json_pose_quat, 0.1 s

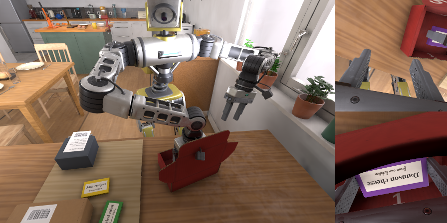R 435 -62 61, 0 0 -100, -1 -100 0, 100. L 398 142 186, 10 -27 -96, -1 -96 27, 60. Base. Camera 738 -285 564, -74 32 -59, 39 92 1
{"right": {"position": [0.435, -0.062, 0.061], "rotation": [0.001, -1.000, 0.005, 0.001], "gripper": 0.100}, "left": {"position": [0.398, 0.142, 0.186], "rotation": [0.138, 0.989, 0.003, 0.050], "gripper": 0.060}, "base": [0.000, 0.000, 0.000]}

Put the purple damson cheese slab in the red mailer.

{"right": {"position": [0.435, -0.063, 0.035], "rotation": [0.001, -1.000, 0.006, 0.000], "gripper": 0.097}}
